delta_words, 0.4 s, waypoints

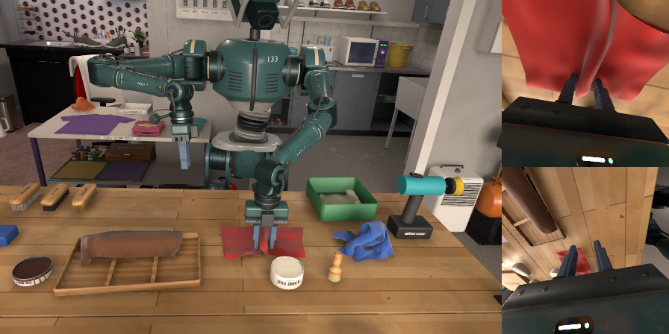R -168 432 918, 9 97 -21, -3 21 98, 31. L 68 585 759, 0 100 -8, 100 0 5, 32. Base. Camera 604, 2 43 90, 100 -6 0

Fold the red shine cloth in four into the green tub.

R right 0 L down 2 away 36 tipaway 1 B500500500
